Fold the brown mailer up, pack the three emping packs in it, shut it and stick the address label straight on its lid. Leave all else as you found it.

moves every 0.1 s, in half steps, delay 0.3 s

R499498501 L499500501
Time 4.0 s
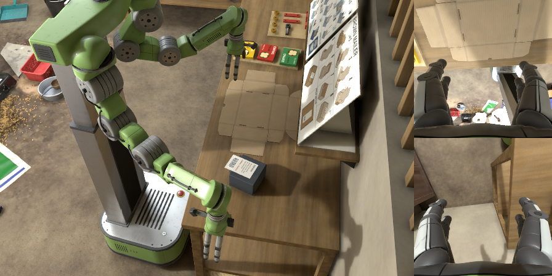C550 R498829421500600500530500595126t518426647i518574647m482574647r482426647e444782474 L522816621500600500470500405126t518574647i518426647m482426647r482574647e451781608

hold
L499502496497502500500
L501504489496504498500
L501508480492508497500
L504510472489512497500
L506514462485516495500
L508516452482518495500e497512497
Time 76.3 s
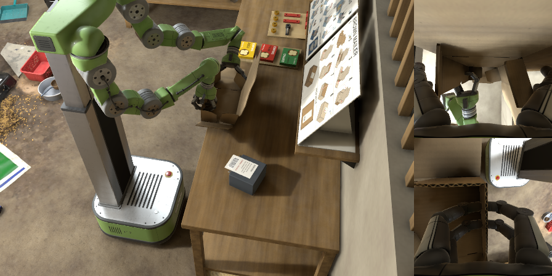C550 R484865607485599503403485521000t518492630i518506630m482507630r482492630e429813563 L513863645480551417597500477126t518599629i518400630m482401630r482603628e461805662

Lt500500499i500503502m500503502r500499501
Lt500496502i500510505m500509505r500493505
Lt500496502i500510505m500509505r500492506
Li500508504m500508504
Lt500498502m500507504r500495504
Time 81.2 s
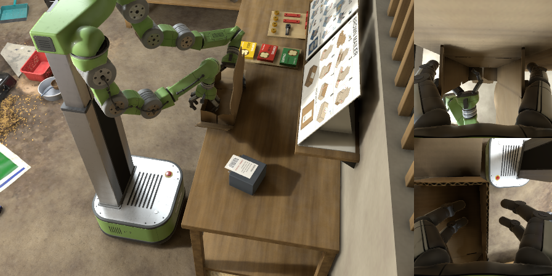C550 R484865607485599503404485522060t518462638i518538639m482538638r482462639e429813563 L513863645480551417597500476126t518585641i518415640m482414639r482586639e461805662

R500398484
R499398463
R499406445
R498414435
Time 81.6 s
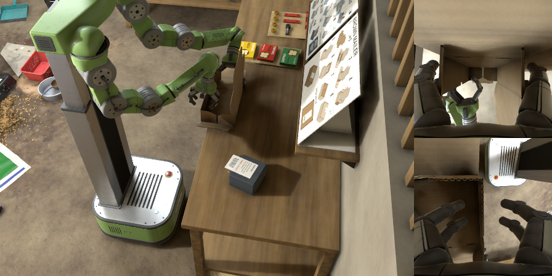C550 R484854607485599504403484521060t518462639i518538639m482538638r482462639e429810563 L513863645480551417597500476126t518585641i518415640m482414639r482586639e461805662

R498434446
R498464470e494442487 Le501502501
R498488489
hold
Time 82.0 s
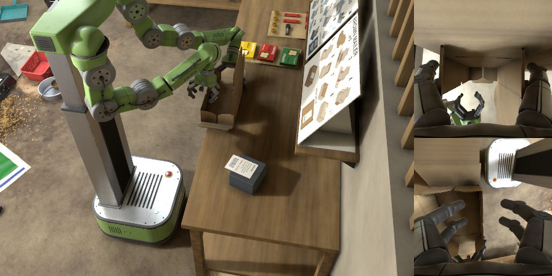C550 R484836596485599504403485521060t518462639i518538639m482538638r482462639e428796559 L513863645480551417597500476126t518585641i518415640m482414639r482586639e461805662

hold
hold
hold
hold
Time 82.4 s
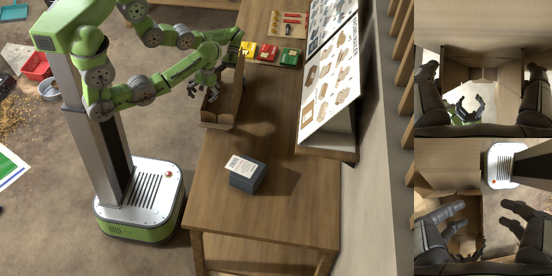C550 R484833593484599504403484521060t518462639i518538639m482538638r482462639e427789557 L513863645480551417597500476126t518585641i518415640m482414639r482586639e461805662

R497500452504528502500
R497502404508556503500
R496504378511570503500
R496504375511570503500
R496506378511572503500
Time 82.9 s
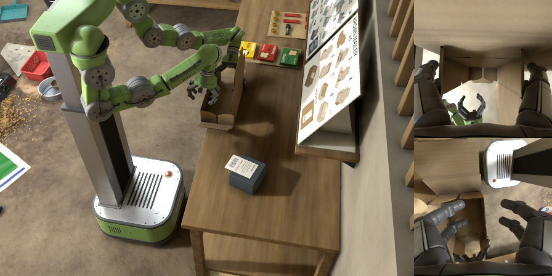C550 R485833587484598507407483533060t518462639i518538639m482538638r482462639e426789555 L513864645480551417597500476126t518585641i518415640m482414639r482586639e461805662

R497508382511572503500
R497514388510570505500e471524467
R495526398510570505500e470520473
R491554420510570505500e466542482 Le500500500
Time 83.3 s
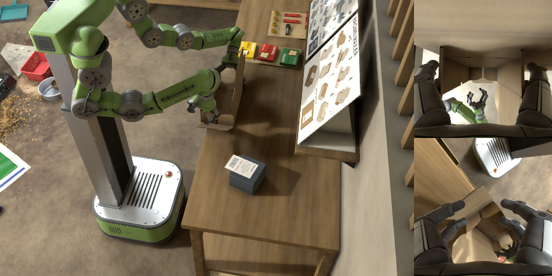C550 R485834566489597521430477568060t518462639i518538639m482538638r482462639e418796544 L513863644480551417597500476126t518585641i518415640m482414639r482586639e461805662

R489580446510570505500
R489598464511570503500
R493598480510566502500 Lm500500501
R498572510511546501500
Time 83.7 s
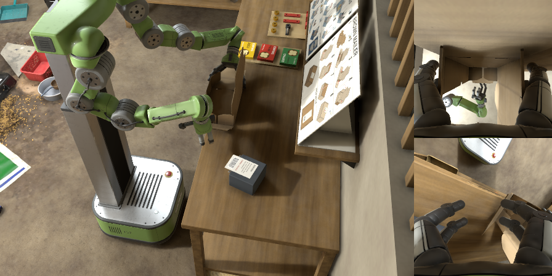C550 R484842544501594533478468592060t518462639i518538639m482538638r482462639e412802538 L513863645480552417597500477126t518585641i518415640m482414639r482586639e461805662

R506532540511526498500
R511486554503510500500
R511456557490502504500
R512442559481498506500e525472507
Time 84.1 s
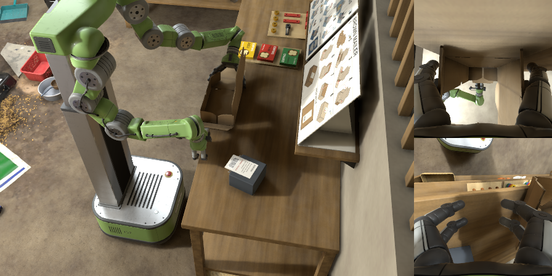C550 R484859543513592538515460590060t518462639i518538639m482538638r482462639e403817539 L513863645480552417597500476126t518585641i518415640m482413639r482586639e461805662

R513448563478498506500
R517456568477500504500
R519464569478500506500t500502497i500498497m500498497r500502497
R523468571486500505500t500504499i500495499m500495499r500505499
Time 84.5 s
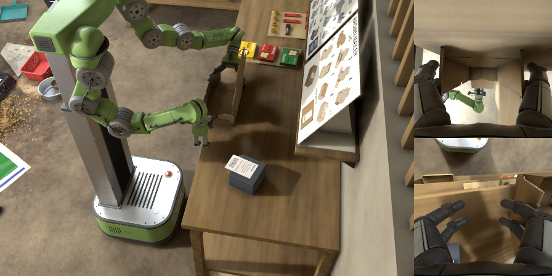C550 R487851555511595530518468593060t518462639i518538639m482538638r482462639e405815540 L513863645480551417597500476126t518585641i518415640m482413639r482586639e461805662

R528474571493500504500t500508498i500489498m500489498r500511498
R537482566497504503500t500514496i500481495m500481495r500519495
R540492560499506499500t500513496i500481494m500481494r500519494
R532506560500506492500t500512494i500482492m500481492r500518492e527504524
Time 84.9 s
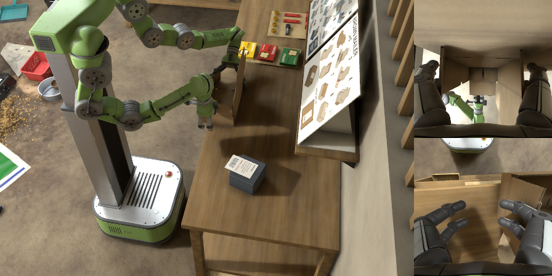C550 R491845568508598518519481596056t518464637i518536637m482536637r482464637e414810544 L513863645480551417597500476126t518585641i518415640m482413639r482586638e462804662

R519522558502504485500t500493498i500510497m500509497r500491497e498516515
R507534542508504476500t500489498i500520499m500516500r500484500e469536501 Le500500500
R500536524513506472500i500526500m500517501r500483501
R497526511511504479500i500520499
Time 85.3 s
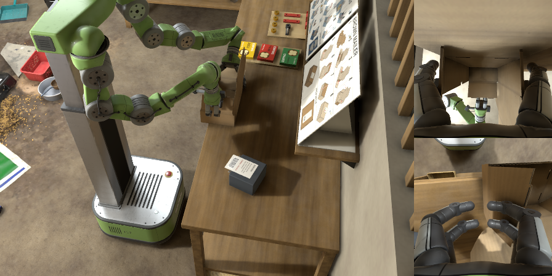C550 R499844583510598515522483596016t518480631i518512630m482513630r482486630e423808550 L513864645480552417597500477126t518585641i518415640m482413639r482586638e461805662

R497512503506502489500t500499500i500513500
Ri500509501
Ri500505502
Ri500503503
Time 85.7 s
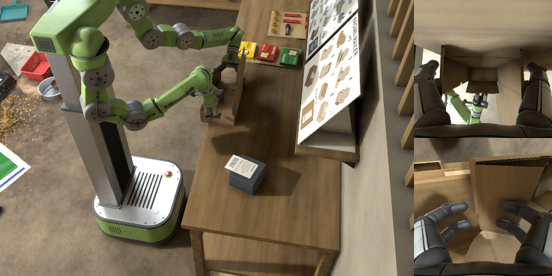C550 R500850588525594521522473594051t518468631i518535628m482531631r482469631e416815549 L513863645480551417597500477126t518585641i518415640m482413639r482587638e461805662

R497500500i500501503
Ri500500503
Ri500499503
Ri500498502
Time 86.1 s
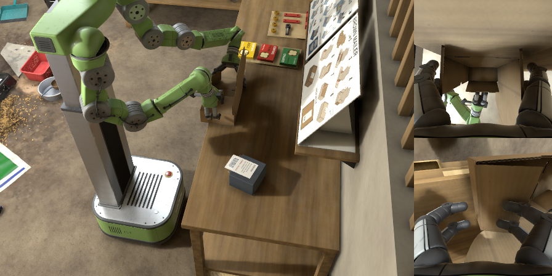C550 R500850588526594522522472594054t518468631i518538629m482531631r482468631e415816549 L513863645480551417597500476126t518585641i518415640m482413639r482587638e461805662

Ri500496502
Ri500496501
R499508501500502494500t500499501i500496501 Lt500500499m500501500r500499501
R498520510500506482500t500502500i500492499m500495499r500505499 L497498497t500502498i500498498m500500499r500501500
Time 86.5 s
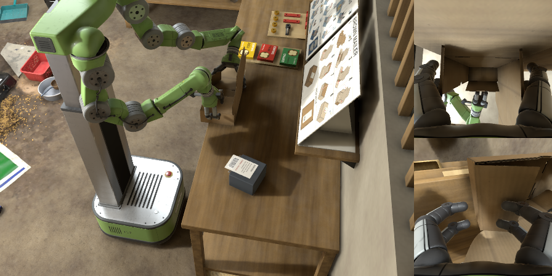C550 R500850589526594522522472594053t518468631i518537631m482531631r482468631e415816549 L513863645480551417597500476126t518585641i518415640m482413639r482587638e461805662

R496532517495510473500t500507498i500487496m500489496r500511496 Lt500505496i500496497m500498498r500502499
R497534521487510474500t500512496i500480493m500482493r500518493 L497498497t500506496i500495496m500497498r500503498
R498532518482508476500t500501500i500499501m500502501r500499501 Lt500504497m500497498
R498530513473506479500i500505503
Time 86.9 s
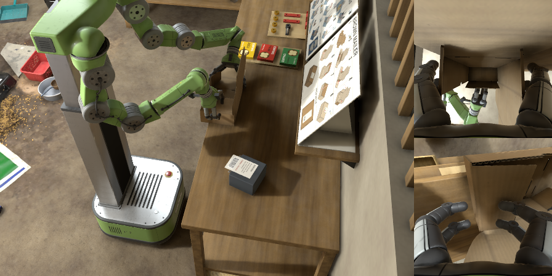C550 R500852590534592521522471593046t518469631i518531631m482529630r482471630e413817548 L513863645480551417597500477126t518586639i518414640m482413638r482588638e461805662

R497534505469504480500t500495502i500510505r500489505 Lm500499499r500500499
R497536500468504483500i500507504r500495502
R496534498471502486500i500504502r500499500 L497498497
R496530498476500492500t500501500 Lm500501500r500500501
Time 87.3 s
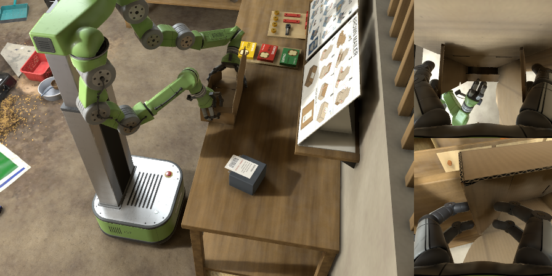C550 R501858593549587505523481595038t518472630i518527629m482526630r482474630e407821548 L513863645480551417597500476126t518590636i518410636m482409636r482591636e461805662

R497522497483500496500t500497501i500502500m500496500r500505499 Lr500500501
R498514494i500501500m500495500r500501500 L497498497
R496506493496500501500i500499500
R495500491m500498500r500501500
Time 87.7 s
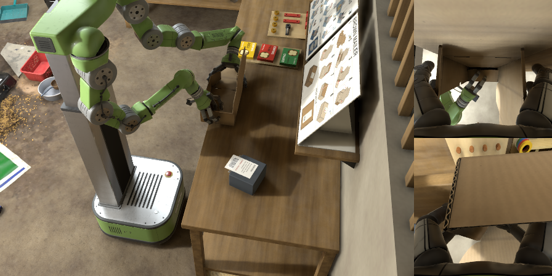C550 R501864593556582490523496597047t518470631i518533632m482529630r482471631e406822550 L513863644480551417597500476126t518591636i518410636m482409635r482591635e461805662

R495500491t500504498i500492498m500496498r500506498
R496500493t500510497i500483495m500489495r500514495 L497498497
R496498493t500515494i500475490m500481490r500522489
R498496494t500513495i500476489m500482491r500522489
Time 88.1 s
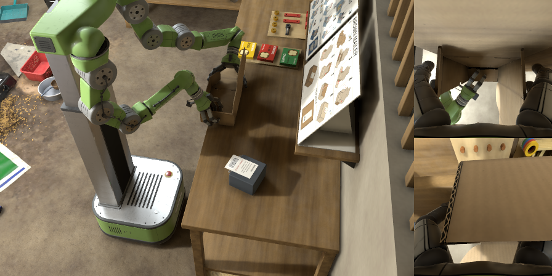C550 R500866591555582487523500597051t518467632i518534632m482524630r482473631e407822551 L513864644480551417597500476126t518591636i518410636m482410635r482591636e461805662

R498496494t500512495i500481491m500483493r500521490 Lm500500501
R496496493t500509497
R496496493i500486493 L497498497
R498496494i500490494r500519490 Lm500502502
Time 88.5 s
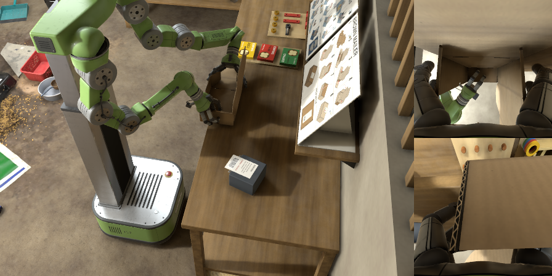C550 R500866590556582487523500597023t518480627i518519627m482514625r482481627e406822550 L513863644480551417597500476126t518591636i518410636m482409635r482591636e461805662

R498498494i500493496
R496498496i500496499 Lm500503502
R496496496i500498500 L497498497
Rt500502499
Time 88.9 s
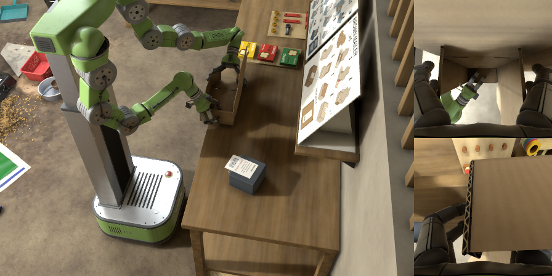C550 R500865589556582487523500597008t518486626i518509624m482509625r482487627e405822549 L513863644480551417597500476126t518591636i518410636m482408635r482591636e461805662

Rm500488493 Lm500502501
R497498497 Lr500499500
Rr500515490
R499498499
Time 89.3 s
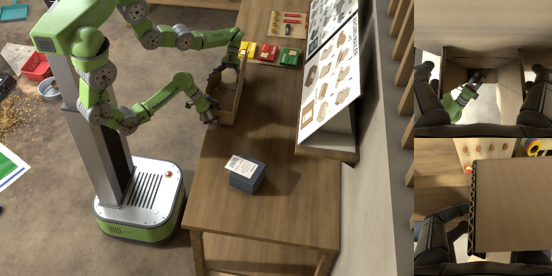C550 R500865588556582487523500597007t518486626i518510625m482510625r482487627e405822549 L513863644480551417597500476126t518591636i518410636m482409636r482591636e461805662

Lm500501500
R499502499t500499500i500501501m500491495r500512492
R499510499t500497501i500505503m500494497r500509494
R499516499t500496502i500507504m500497499r500506496
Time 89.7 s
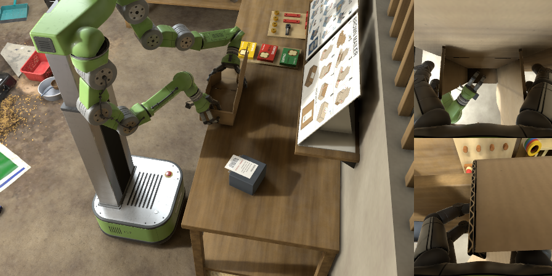C550 R500865588556582487523500597007t518486626i518510625m482510625r482487627e405822549 L513863644480551417597500476126t518591636i518410636m482410636r482590636e461805662

R496518498t500497501i500504501m500499500r500504498
R496522498t500497501m500500501r500503499
R496526498i500501499m500500501r500502500 Lm500499500
R496522498t500506500i500494499m500493500r500509499
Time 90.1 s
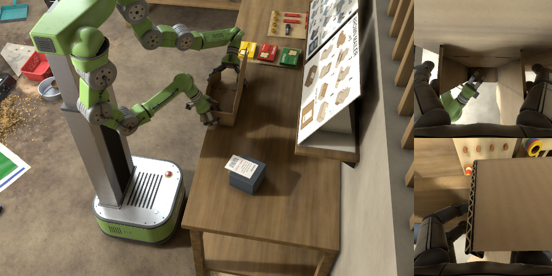C550 R500867588556582487523500597014t518484627i518513627m482510625r482487627e405823549 L512863644480551417597500476126t518591636i518410636m482411636r482590636e461805662

R500498497499500499500
hold
Ri500498500m500493498
Rm500492496
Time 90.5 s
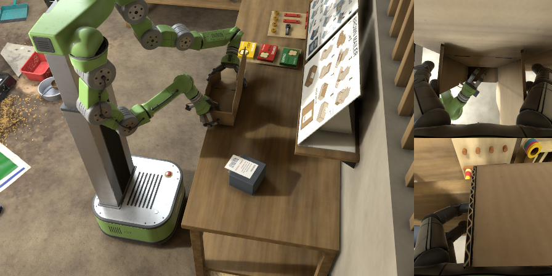C550 R499868588555583487523499597012t518484628i518513627m482510627r482487628e405823549 L512863644480551417597500476126t518591636i518410636m482409636r482590636e461805662

hold
R494506500
R494520500i500499500 L496498498m500501500
R494530500m500493497
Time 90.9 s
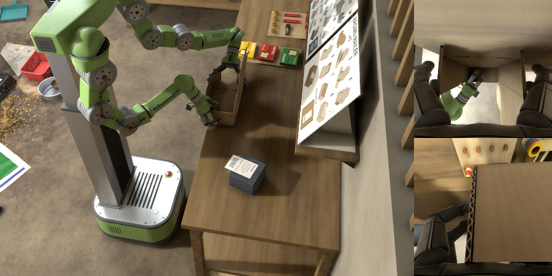C550 R500868588555582487523500597008t518487628i518511627m482510629r482488629e405823549 L513863644480551417597500476126t518591636i518410636m482409636r482590636e461805662

R493538498m500494498r500507497 L497498497r500500501
R492540497t500501500
R493540495t500501500
R498538494496502496500 L503502500500500500500r500498501
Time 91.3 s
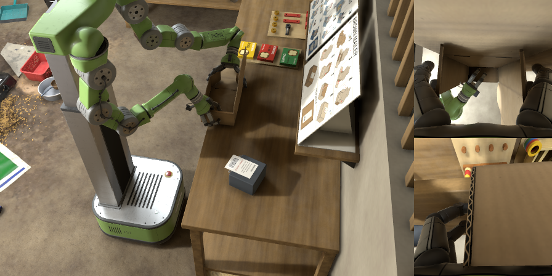C550 R500868589556582488523499597008t518486628i518510627m482510628r482488629e405823549 L512863644480551417597500477126t518591636i518410636m482410636r482591635e461805662

hold
Ri500501500
Lm500501501r500498501
hold
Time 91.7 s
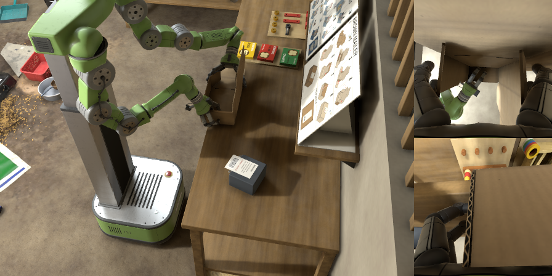C550 R500869589555583488523498597008t518486629i518510627m482510628r482488629e405823549 L512863644480551416597500477126t518591636i518410636m482409635r482591636e461805662

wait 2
L506502500
L507504499
hold
Lr500500499
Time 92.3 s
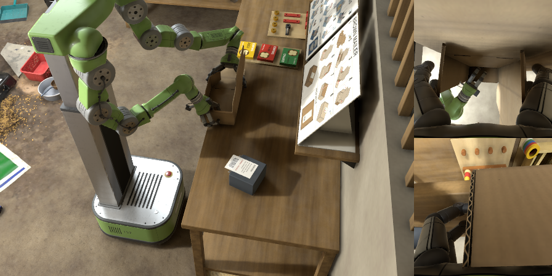C550 R500869589555583488523498597009t518486629i518511627m482510628r482488629e405823549 L512863644480551417597500477126t518591636i518410636m482409636r482590636e461805662

Lr500501500
Lm500502502r500501500
hold
R498528494t500505497i500493496m500489494r500514493
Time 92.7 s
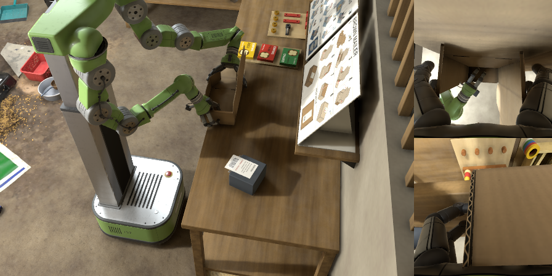C550 R500869589555583488523498597009t518486629i518511627m482510628r482488629e405823549 L512863644480551417597500477126t518591636i518410636m482409635r482589636e461805662

R498514494t500510494i500487492m500482489r500520488 Lr500499500
R499502496t500510494i500487492m500481488r500521487 Lm500503501
R499492496
R499488499m500481487 L499498499
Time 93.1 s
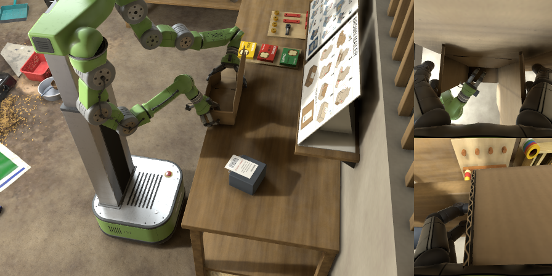C550 R499869589555583488523499597008t518486628i518510627m482510628r482488629e405823549 L512863644480551417597500477126t518591636i518410636m482409636r482591636e461805662

Rr500521486
R496492498
hold
R499494499
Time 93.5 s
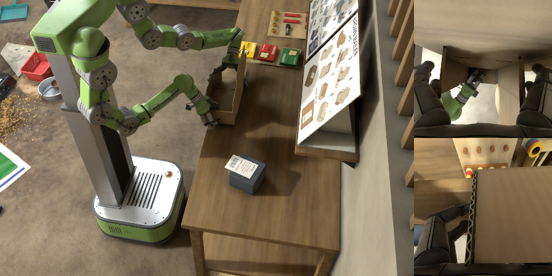C550 R500868588555582486524500597005t518488628i518509627m482509629r482488629e405823549 L513864644480551417597500477126t518591636i518410636m482411636r482590636e461805662

Lm500500501
R499494499 Lm500499500
R497494500
R497494500
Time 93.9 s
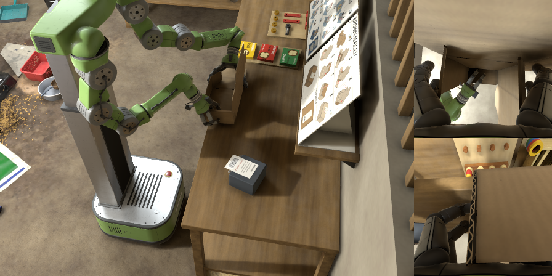C550 R500867588556581486524501597005t518488628i518509627m482509629r482488629e404823549 L513863644480551417597500477126t518591636i518410636m482411636r482590636e461805662

hold
hold
R499500499
R499508499t501506496i500491494m500484489r500517490
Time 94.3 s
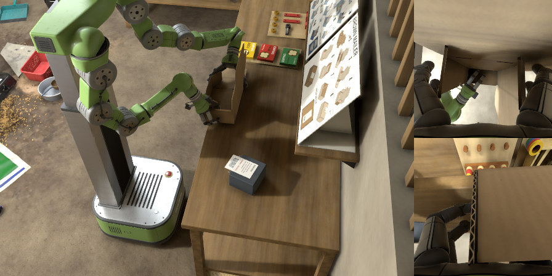C550 R499866588556581486523501597005t518488628i518509627m482509629r482488629e404823549 L513863644480551417597500477126t518591636i518410636m482410636r482590636e461805662

R499518499t501504497i500494496m500487492r500514492 Lm500501500
R497522500t500503498i500496497m500489493r500512493 Lr500500501
R497524500t500502499i500497498m500490494r500511495
R497528500t500501499i500498498m500492495r500510495 Lm500499500
R497536497i500499500m500493496r500509496
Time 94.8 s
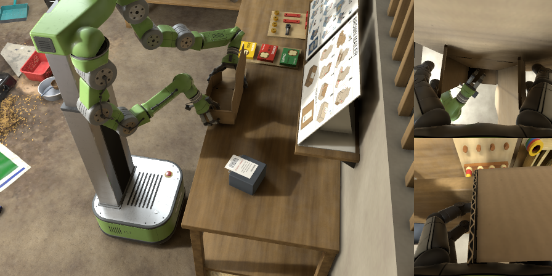C550 R500868588557581486523500597005t519488628i518509627m482509629r482488629e404823548 L513864644480551417597500477126t518591636i518410636m482410636r482590636e461805662

R497536497t500501499i500501500
R496536496i500501501m500494497r500508497
Rt500501500 Lr500499500
hold
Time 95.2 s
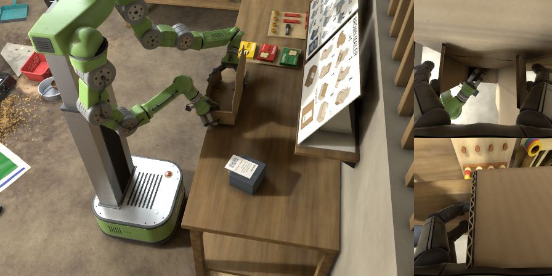C550 R500869588557582488523499597006t519487628i518509626m482509629r482488629e405823549 L512863644480551417597500477126t518591636i518410636m482409636r482591636e461805662

Lm500501500
Ri500501500m500495498
R496532496t500501500
R496530496t500502499i500499499m500493496r500509496 L503498503503500500500t500503498i500496498m500497498r500504498
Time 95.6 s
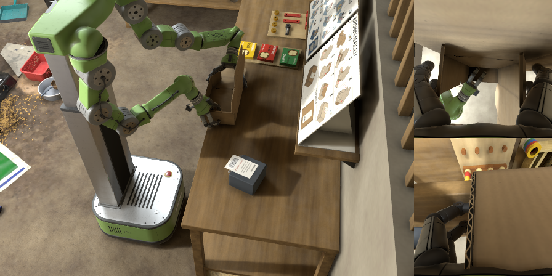C550 R500870589555583488523499597007t519486628i518510627m482509628r482488629e405823549 L512863644480551417597500477126t518591636i518410636m482409636r482590636e461805662

R496522496t500504498i500495498m500490495r500512494 L506492513511500498500t500504496i500495497m500495497r500505497
R496512496i500495497m500489494r500513493 L510486523520500496500
R496502496t500504498i500496498 L511484528523500493500t500502498
R497494497 L508486525522500494500t500496503i500503501m500504502r500498501
R497494497 L506492522517502495500t500490508i500509506m500510507r500491506
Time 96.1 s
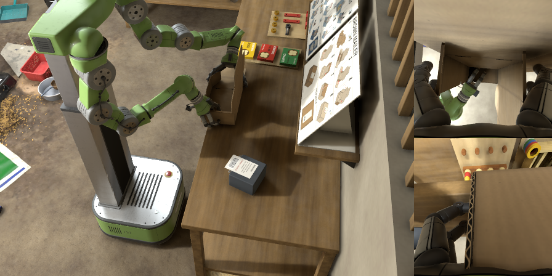C550 R500870589555583488523499597007t519487628i518509626m482509628r482488629e405823549 L513863645480554418597500477126t518593634i518407635m482408635r482593635e461805662

Ri500495497 L502496517513502497500t500489509i500512508m500512508r500488508
L501500513510500496500t500490508i500512508m500512508r500490507
L501502513509500498500t500489507i500512508m500512508r500488508
L501504513507500499500t500489505i500511506m500511506r500488506
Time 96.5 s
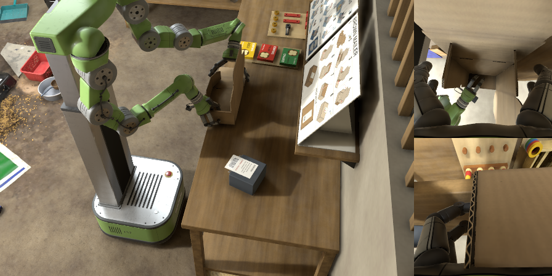C550 R500869588556582487523500597006t519487628i518509627m482509629r482488629e405823549 L515861651483566427597500477126t518590636i518409635m482409636r482592635e459804661

L502506511507500499500t500490503i500511504m500512503r500487504
L501506510507500499500t500493501i500512502m500513501r500487502
L501506510507500496500i500511501m500498500r500489501
Rr500513493 L499504511507500496500t500497500i500512500r500500501
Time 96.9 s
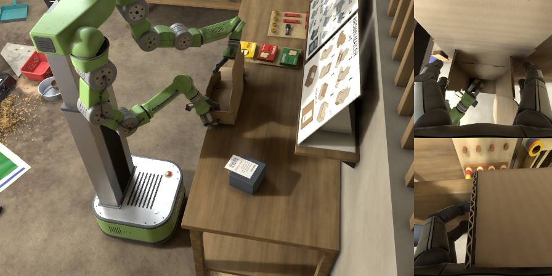C550 R500869588556581486524500597006t519487628i518509627m482509629r482488629e404823548 L516862654483571432597500476126t518576645i518423645m482423645r482578645e459804661

L498504510507500499500t500496500i500504499
L500504508507500499500t501491500i500504499r500504500
L500504506507500499500t501491501i500501500m500502501r500499500
L499502501507500499500t501494502i500512501m500514504r500486502
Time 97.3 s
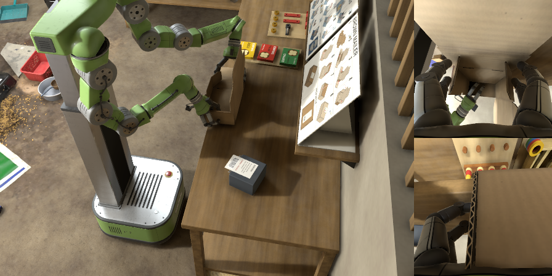C550 R500869588556582486524500597006t519487628i518509627m482509629r482488629e404823549 L517863656485575435597499476115t518569646i518438647m482426646r482566647e459804661

L496500498507500499500t501489503i500522501m500525506r500475503
L495498497508500500500t501484503i500528500m500530505r500471503
L496498496508500500500m500523503
L496500496507500499500t500485499i500515498m500519499r500482498
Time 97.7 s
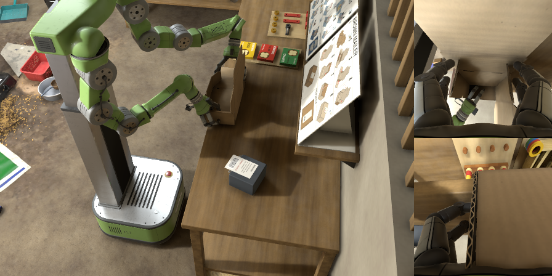C550 R500869588556582486524500597006t519487628i518509627m482509629r482488629e404823549 L517864658486577438597499476106t518563646i518441646m482425646r482569647e458804660

L496500496507500499500i500507498m500511497r500489497
L496498496506500500500t500494498i500501499m500503496r500496497
L497496497506500500500t500495498i500499500m500500496r500500498
L497496497507500499500t500491498i500505499m500505497r500494498
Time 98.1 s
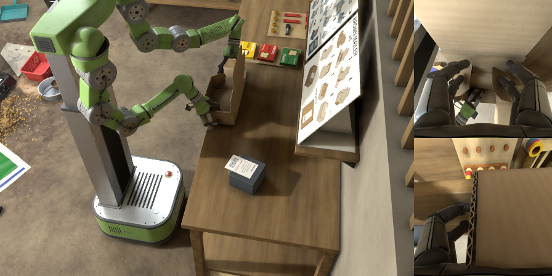C550 R500869588556582486524500597006t519487628i518509627m482509629r482488629e404823549 L517863658487581443597499476062t518548649i518470647m482455652r482540650e457805659

L498496494507500499500i500505500m500505498r500495499
L498496494507500499500t500506500i500483501m500496499r500509500
L497496497507500499500t500515501i500475502m500488500r500519500
Rm500489493 L497498497t500519501i500472501m500479499r500528499
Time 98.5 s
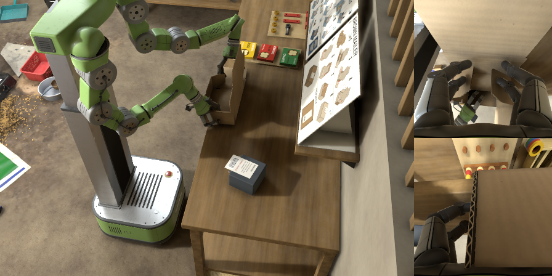C550 R500869588556581486524500597006t519487628i518509627m482509629r482488629e404823548 L517863658487584447597500476049t518538646i518473645m482460647r482536647e455806657

L497498497t500515500i500481499m500478498r500526497
Lm500483498r500520497
Lm500490499r500507499
Li500498500m500499500r500494501
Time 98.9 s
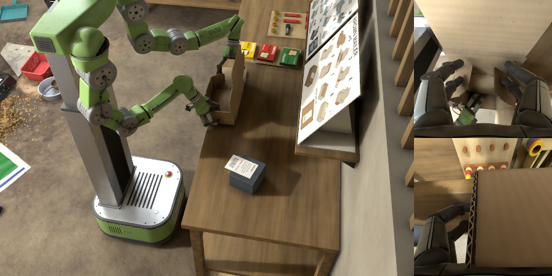C550 R500869588557581486524500597006t519487628i518509627m482509629r482488629e404823548 L517863657488586451597500476079t518549647i518453647m482450647r482551647e454806656

R499498499500500500500 L496496498501500499500m500507501r500490502
R499498499501500501500 L495494497504500499500m500509502r500491502
L492494491506500498500m500509501r500493501
L492496485506500498500m500507501r500494501
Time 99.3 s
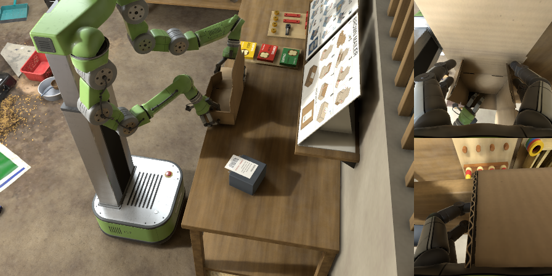C550 R500869588557581486524500597006t519487628i518509627m482509629r482488629e404823548 L517863657488586451597500476098t518557647i518443646m482433645r482567645e454806656

L491498468507500499500m500506501r500495501
L486498448r500496501
L483496435504500499500
L480498429r500499500
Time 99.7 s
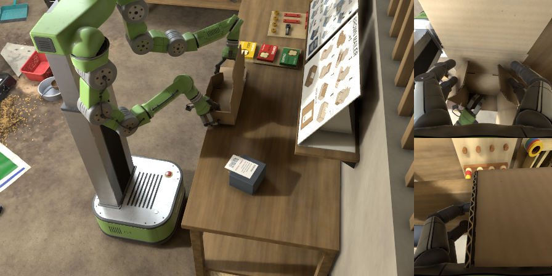C550 R500869588556582487524500597006t519487628i518509627m482509629r482488629e404823549 L516863656489588453597500476099t518558647i518443646m482441646r482559646e452807654

L480498429503500500500m500499500r500501500
L481500434503500500500
L485500450501500499500m500496500r500504499
L492500473501500499500m500496499r500504499
